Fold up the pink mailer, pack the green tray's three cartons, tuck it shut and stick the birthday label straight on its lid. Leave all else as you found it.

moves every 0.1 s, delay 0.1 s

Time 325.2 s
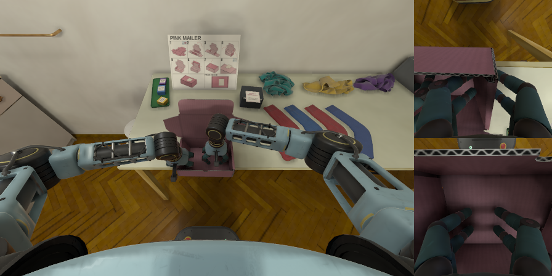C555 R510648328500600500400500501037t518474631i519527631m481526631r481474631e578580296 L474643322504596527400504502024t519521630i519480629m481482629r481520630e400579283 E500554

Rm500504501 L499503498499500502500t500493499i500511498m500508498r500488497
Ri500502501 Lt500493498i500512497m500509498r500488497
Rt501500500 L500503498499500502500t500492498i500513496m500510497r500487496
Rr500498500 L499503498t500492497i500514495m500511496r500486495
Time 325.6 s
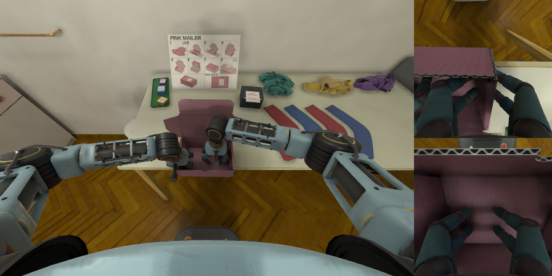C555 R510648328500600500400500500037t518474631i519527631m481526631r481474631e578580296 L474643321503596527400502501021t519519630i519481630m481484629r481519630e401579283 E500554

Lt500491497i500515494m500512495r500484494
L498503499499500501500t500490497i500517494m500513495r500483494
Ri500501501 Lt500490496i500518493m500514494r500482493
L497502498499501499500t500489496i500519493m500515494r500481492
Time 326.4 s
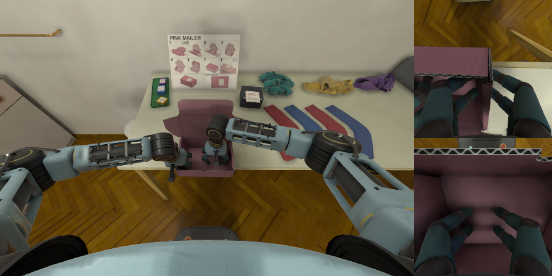C555 R509648327500600500400500500037t519474631i519527631m481526631r481473631e578580296 L473643321509596526400509503018t519516629i519482630m481485629r481516629e398578281 E500554

L495502499499504487500i500525488m500522489r500478490
L496501498499503489500i500525488m500522489r500480491
R501508499i500500501m500503501 Lt500491497i500522489
Lt500490497i500517492m500519491r500481491
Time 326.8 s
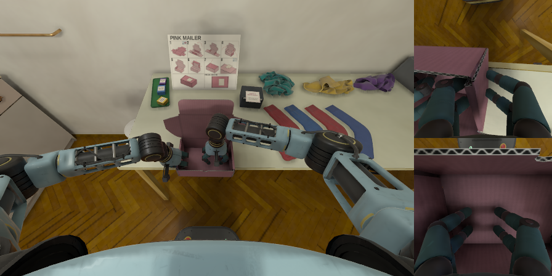C555 R510648327500600500400500500037t519474631i519526631m481526631r481473631e578580296 L472644321524594526403523507004t519511627i519490627m481490627r481511627e392576275 E500554

Ri500500501
Rr500500501
Rt500501500 Lt500490496i500518491m500520489
R501505499t500505500i500494500m500496500r500505500 Lt500492497i500515492m500516492r500484493
R501491499m500495500 Lt500495499i500511495m500512495r500488496
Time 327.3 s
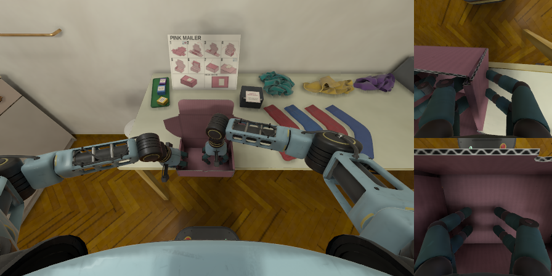C555 R510648327500600500400500500036t519474631i519526631m481526631r481473631e578580296 L472644321524594526403523507004t519511628i519490628m481490628r481510628e392576275 E500554

R501474499500501500500t500505500r500506500 Lt500498500i500508497m500509496r500492497
R501454499t500505500i500494500m500494500r500506500 Lt500499500i500505498m500506497r500494498
R498443499501500501500t500505500i500494500m500494500r500506500 Lt500499500i500504498m500505497r500496499
R489446501502500505500t500505500i500494500m500495500r500506500 Lt500501500i500503498m500504498r500497499
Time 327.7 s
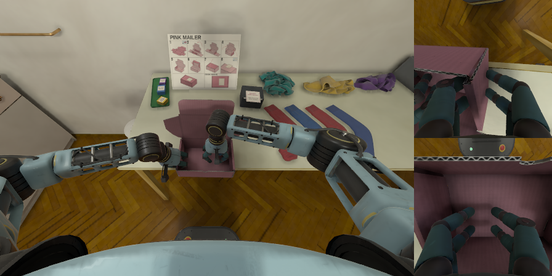C555 R510638327500600500400500501024t519480631i519520631m481521631r481479631e580576297 L472643320524594525403523507006t519512629i519489629m481489629r481511628e391576274 E500554

R476456504504499510500t500505500i500494500m500494500r500506500 L500501499i500502499m500505498r500498500
R463469506506499515500t500505500i500494500m500494500r500506500e492493505 Lt500501501i500502499m500505498r500499500
R453479508507499519500t500505500i500494500m500495500r500506500 Li500501499m500504498
R447488509508499521500t500505500i500494500m500494500r500506500 Li500501500r500499500
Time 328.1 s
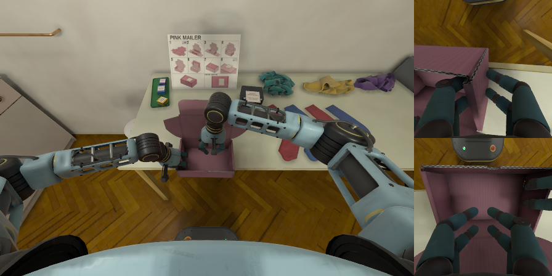C555 R501624329488599505401488500011t519486631i519513632m481514631r481486631e578573299 L472644321525594525403523507008t519513629i519489629m481489629r481511629e391576274 E500554

R444495509507499519500t500505500i500494500m500494500r500506500 Lm500503499
R443506509505499513500t500505500i500494500m500494500r500506500 Li500501500r500500501
R446514508t500506500i500495500m500494500r500506500
R462514505t500503499i500496498m500496498r500504498
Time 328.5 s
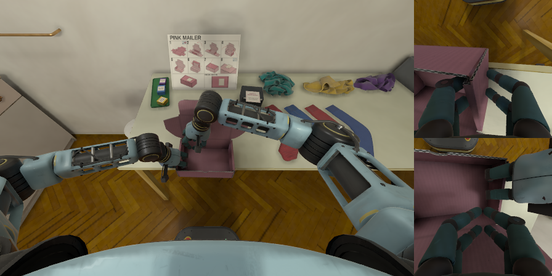C555 R481623332469595511405469497000t519492631i519507632m481508631r481492631e568576299 L472644321524594525403523507008t519513630i519488629m481488629r481512629e391576274 E500554

Rt500506497i500490496m500491496r500509496 Lt500498499i500503499m500506498r500496499
R495503500t500505498i500492497m500493497r500507497
R500501499501500501500m500494498 Lt500498500
R501500499t500504499r500506498
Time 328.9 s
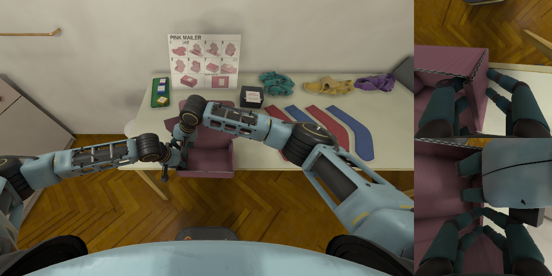C555 R474626333468594511405468497000t519494631i519506632m481506631r481494631e563577299 L472644321525594525403524507007t519513629i519489629m481489629r481512630e392576274 E500554

Ri500494497 Li500502500
Rt500503498r500505498
Rm500495498
R502500499
hold
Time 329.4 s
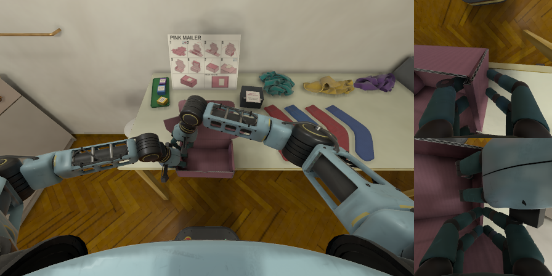C555 R474626333468594512405468497000t519493631i519506631m481506631r481494631e563577299 L472644321525594525403524507007t519513630i519489629m481489629r481512630e391576274 E500554

hold
Rt500503499i500495498
Lt500498499
hold
Rm500496498r500504498
R501502499500501500500
R501506499500502500500t500503499
R502509499i500496498
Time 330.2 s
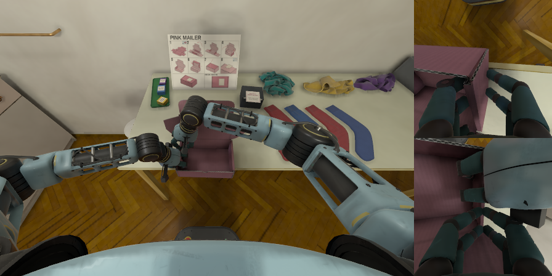C555 R474627333468594512405468498000t519493631i519506631m481506631r481494631e564578299 L472644321525594525403524507007t519512630i519489629m481489629r481512630e391576274 E500554

R502509499
R502508499t500502499m500496498
R502507499
R502507499 L501500499500500501500
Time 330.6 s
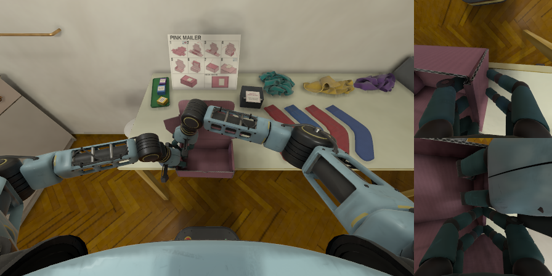C555 R474630333468594512405468499000t519493631i519506631m481506631r481494631e564579299 L472644321525594525403524507007t519512630i519489629m481489629r481512630e391576274 E500554

R503509499t500502499r500504498 L502500499500499502500
R503509499 L502500499500499504500
R503512499 L502501499500499504500
Ri500494498 L501501499500499504500
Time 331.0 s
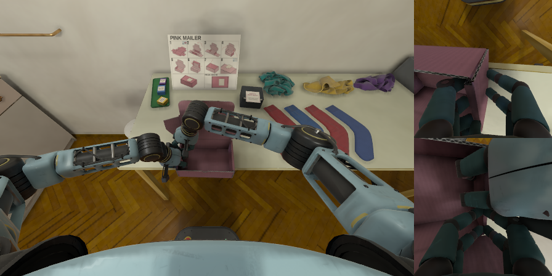C555 R475630333467594512406467499000t519494631i519507631m481506631r481494631e564579299 L472644321522594525402521506007t519513630i519489629m481489629r481512630e393577275 E500554

R502512499 L501501499500499504500
Rt500502499 L501501500500499504500
Ri500493499m500497498
R502511499r500503498
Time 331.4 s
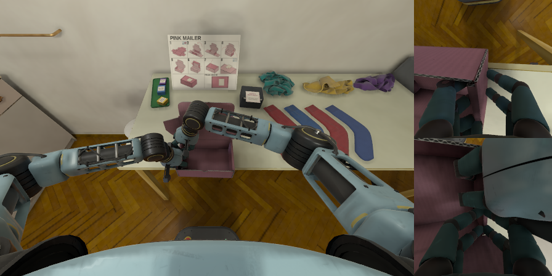C555 R475631334466593512406466499000t519494630i519508630m481506631r481494631e564580299 L472644321517595525401516506007t519513630i519489629m481489629r481512630e394577277 E500554

Lm500505499
hold
hold
R501497499i500492499 Lt500497499i500504498m500507497r500494498
R502483498 Lt500492497i500511496m500513494r500487495
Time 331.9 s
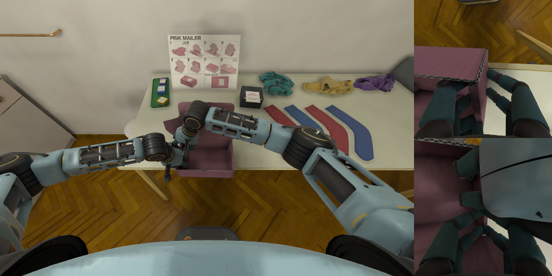C555 R475630334467594511406467499000t519495630i519509631m481507630r481493630e564580299 L472644321517595525401516505007t519512630i519489629m481489629r481512630e394577277 E500554

R513474496501500497500t500504499i500488497m500493497r500507497e512486505 Lt500489495i500515493m500518491r500482492
R529469492501500497500t500505498i500488495r500508496 L501500499
R545473489501501496500t500503499i500494498m500497499r500503499 Lm500518491
R554477488500501495500t500502499i500495498 L501500500i500515493
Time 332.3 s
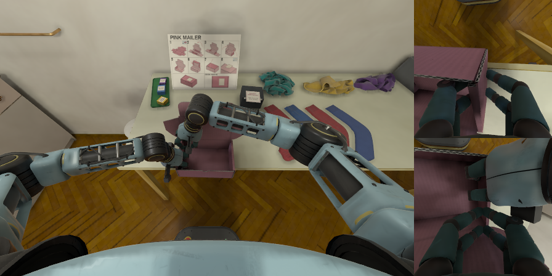C555 R482622331470594513405470499000t519494631i519506631m481506630r481494630e571575299 L472644321517595525401516505004t519511629i519490629m481490629r481510629e394577276 E500554

R559482487500501494500t500497500i500501499m500503500r500497500 L501500505500499500500
R560486486500500494500t500489501i500511500m500512501r500488501 L501500512500498500500
R561490484500500493500t500484500i500517500m500517501r500483501 L501500517
R561493483499501492500i500516500 L501499518500498500500
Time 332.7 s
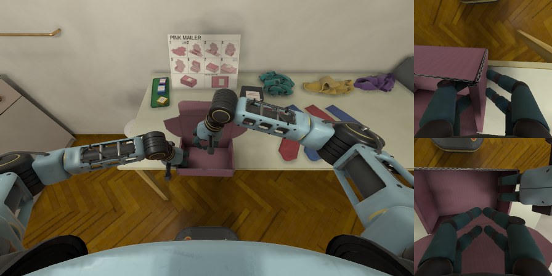C555 R502616327476596514403476500012t519485631i519513631m481515631r481485631e587573295 L472644324516595526401516504004t519511629i519491629m481490629r481510629e395577278 E500554

R561496482499501490500m500509500 L501499513500498499500
R560497481499501490500i500504500
R560498480500501490500e539486475
R560498480500501490500m500500499r500500499
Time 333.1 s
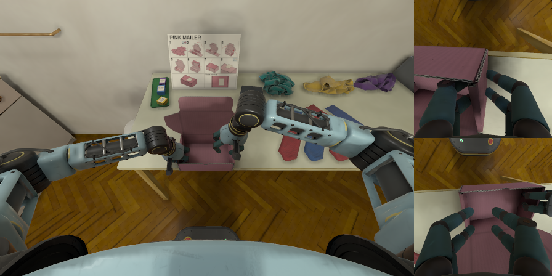C555 R522615321486598514401486501029t519477631i519523631m481523631r481476632e602569287 L472644327516595526401516502004t519511629i519491629m481490629r481510629e396577279 E500554

R561498480500501490500t500501500m500499500
R561498481499501491500r500501500 L500500499
R561498485499501492500
R561497491499501493500i500499500m500499500r500501500
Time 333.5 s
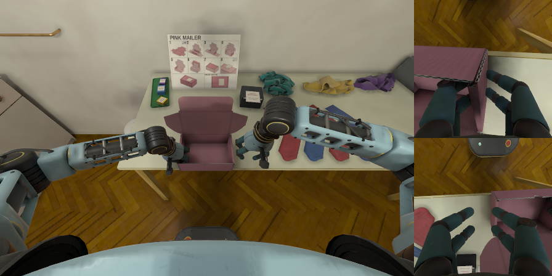C555 R543615315496599514400495502029t519478631i519523631m481523631r481477631e615564276 L472644327516595526401516502004t519511629i519490629m481490629r481510630e396578279 E500554

R561496500500500495500
R562496507500499497500
R562495512500498498500
R559495513500498499500
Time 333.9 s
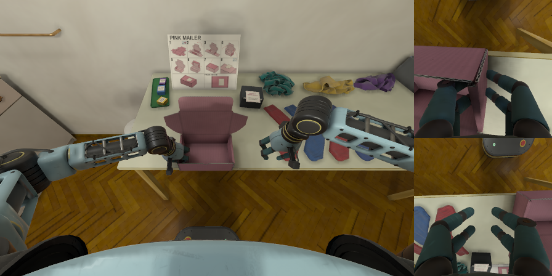C555 R564614317499599514400499501028t519478631i519522631m481522631r481478631e624558261 L472644327516595526401516502004t519511629i519490629m481490629r481510630e396578279 E500554

R541496509
R521498504
R506499501
hold
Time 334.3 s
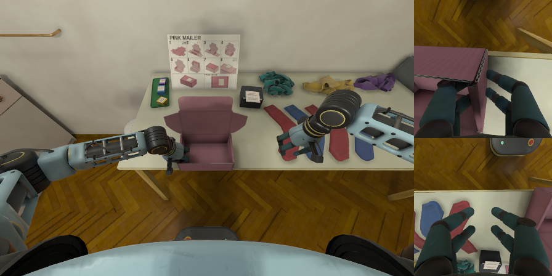C555 R574613320500599514400500500028t519478631i519522631m481522631r481478631e626556255 L472644327516595526401516502004t519511629i519490629m481490629r481511630e396578279 E500554

hold
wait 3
R498499499 L498500498
hold
hold
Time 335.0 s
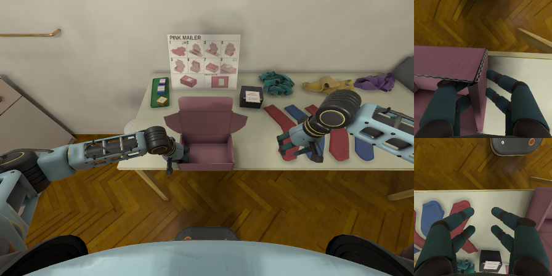C555 R574613320500599514400500500028t519478631i519522631m481522631r481478631e626556255 L472644327516595526401516502004t519511629i519490629m481490629r481510630e396578279 E500554

Lt500491496i499514493m500519490
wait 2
B502500500
B509500500
R499500499 L500500500500500500500 B519500500
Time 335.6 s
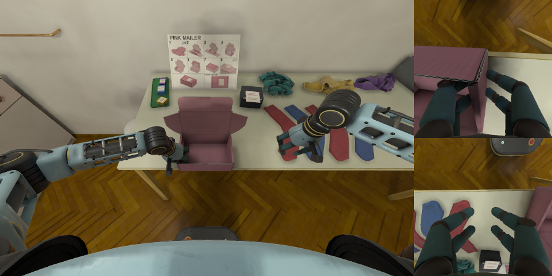C555 R574613320500599514400500500028t519478631i519522631m481522631r481478631e626556256 L472644327516595526401516502004t519511629i519490629m481490629r481510630e396578279 E500554

B530500500
B539500499
B546500499
B552500499
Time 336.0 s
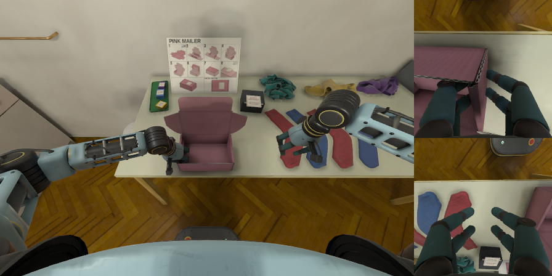C555 R574613320500599514400500500028t519478631i519522631m481522631r481478631e626556259 L472644328516595526401516503004t519511629i519490629m481490629r481511630e396578282 E500554

L499500499 B555500500
B557499500
B557499500
B555500499
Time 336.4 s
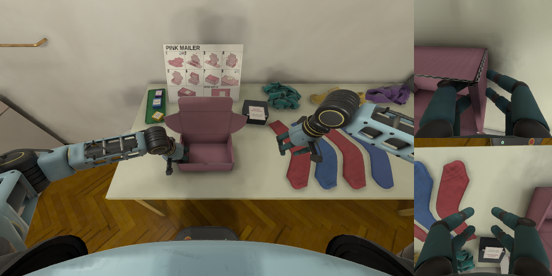C555 R574613320500599514400500500028t519478631i519522631m481522631r481478631e626556259 L472644327516595526401516503004t519511629i519490629m481490629r481511630e396578282 E500554

B550500499
B544500499
B537500500
B528500500
